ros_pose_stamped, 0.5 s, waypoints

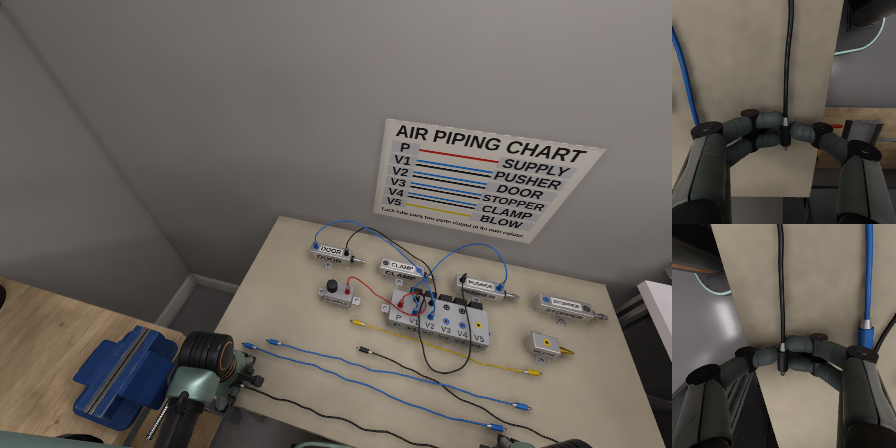R 170 -321 -1, 1 0 -100, 97 -26 1, 8, tips 0 -14 129, 12 10 130, -12 12 130. L 275 251 -1, 1 0 -100, -98 22 -1, 7, tips 0 15 129, 12 -9 130, -12 -11 130. Base. Camera 127 7 770, 66 7 -75, 10 -100 0
right_pose: {position: {x: 0.1696, y: -0.3211, z: -0.0015}, orientation: {x: 0.793, y: 0.610, z: 0.004, w: 0.002}}
right_gripper: {position: 0.0080}
right_thumb: {thumb_x: 0.0000, thumb_y: -0.0144, thumb_z: 0.1287}
right_index: {index_x: 0.0115, index_y: 0.0098, index_z: 0.1300}
right_middle: {middle_x: -0.0115, middle_y: 0.0115, middle_z: 0.1299}
left_pose: {position: {x: 0.2751, y: 0.2510, z: -0.0010}, orientation: {x: -0.626, y: 0.780, z: -0.001, w: 0.003}}
left_gripper: {position: 0.0075}
left_thumb: {thumb_x: 0.0000, thumb_y: 0.0146, thumb_z: 0.1291}
left_index: {index_x: 0.0115, index_y: -0.0092, index_z: 0.1304}
left_middle: {middle_x: -0.0115, middle_y: -0.0107, middle_z: 0.1304}
base: {forward: 0.0000, left: 0.0000, turn_left: 0.000}

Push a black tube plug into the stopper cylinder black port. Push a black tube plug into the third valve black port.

right_pose: {position: {x: 0.1696, y: -0.3196, z: 0.0077}, orientation: {x: 0.793, y: 0.610, z: 0.004, w: -0.001}}
right_gripper: {position: 0.0000}
right_thumb: {thumb_x: 0.0000, thumb_y: 0.0018, thumb_z: 0.1185}
right_index: {index_x: 0.0115, index_y: -0.0025, index_z: 0.1224}
right_middle: {middle_x: -0.0115, middle_y: -0.0029, middle_z: 0.1227}
left_pose: {position: {x: 0.2736, y: 0.2509, z: 0.0010}, orientation: {x: -0.626, y: 0.780, z: 0.001, w: 0.001}}
left_gripper: {position: 0.0000}
left_thumb: {thumb_x: 0.0000, thumb_y: -0.0022, thumb_z: 0.1183}
left_index: {index_x: 0.0115, index_y: 0.0029, index_z: 0.1222}
left_middle: {middle_x: -0.0115, middle_y: 0.0027, middle_z: 0.1224}
base: {forward: -0.0002, left: 0.0000, turn_left: 0.000}
